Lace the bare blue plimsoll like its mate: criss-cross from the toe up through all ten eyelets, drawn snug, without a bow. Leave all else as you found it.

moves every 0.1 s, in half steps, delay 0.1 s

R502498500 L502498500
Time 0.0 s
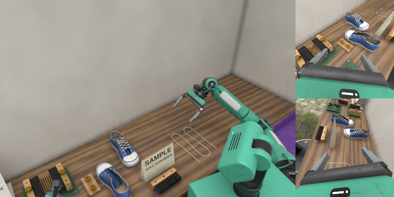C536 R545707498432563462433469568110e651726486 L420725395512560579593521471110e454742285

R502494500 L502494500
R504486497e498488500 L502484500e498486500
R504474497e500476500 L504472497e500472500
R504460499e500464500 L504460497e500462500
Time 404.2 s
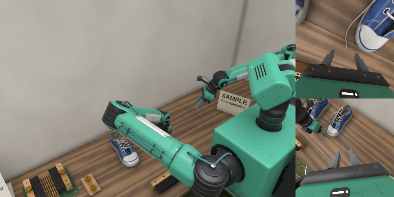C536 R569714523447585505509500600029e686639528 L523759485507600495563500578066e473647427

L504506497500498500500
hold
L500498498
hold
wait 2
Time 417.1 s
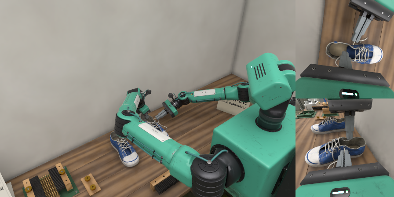C536 R511748536418544463452484587002e641695530 L498745536529594519556500417000e480665435

R492500493498498502500
R492500493497498505500
R492502493495498507500
R493500495496498511500
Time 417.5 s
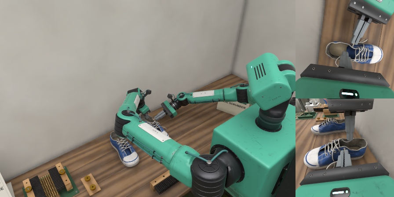C536 R509748535418541461452485586002e639697529 L498745536529594519556500417000e480665435

R493500495496500511500
R495500495495500507500
R494498493
R497498496500500502500
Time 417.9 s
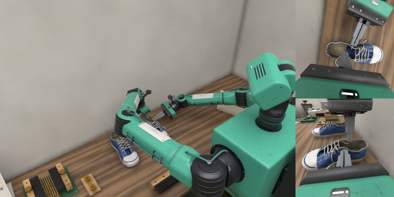C536 R508749534415535459452485586002e638702526 L498745536529594519556500417000e480665435

hold
hold
hold
R499498496 L505504495494498509500
L511512492488498519500
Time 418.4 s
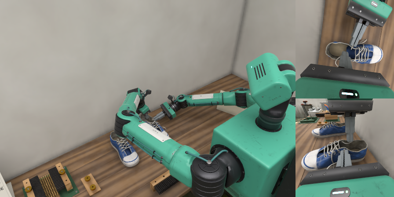C536 R507749534415534459452484586002e638702526 L498745536529594519556500417000e480665435

R499498496 L514518491484500524500
L514522489484500524500
L515520485489498517500
L512512481494498509512
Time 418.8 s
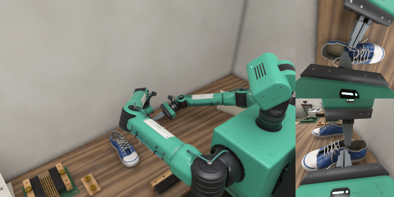C536 R507749534415534459452484586002e638702526 L500749534513599509556500417000e486663441

L507504486497500505500
L503500493
hold
L502498498502500498500
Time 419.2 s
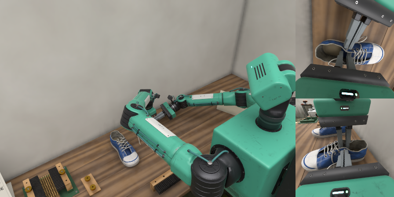C536 R507749534415534459452484586002e638702526 L502751532509599506557500418012e487662441

L509498504509500486500
L516500509516500478500
L511500504511500483500
L506498499505500493500
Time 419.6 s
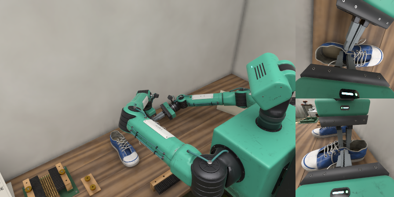C536 R507749534415534459452484586002e638702526 L504751533517598512557500418012e484664439

hold
hold
L504498499500500500488
hold
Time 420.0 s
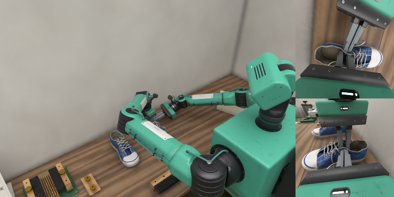C536 R507749534415534460452484586002e638702526 L504751533520597514557500418012e483665438

hold
hold
hold
hold
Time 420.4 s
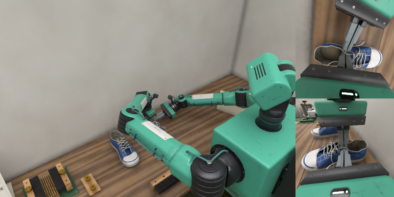C536 R507749535415534460453484587002e638702526 L505752533521597513556499417002e483665438

R502498498500500500500
L502496500
hold
hold
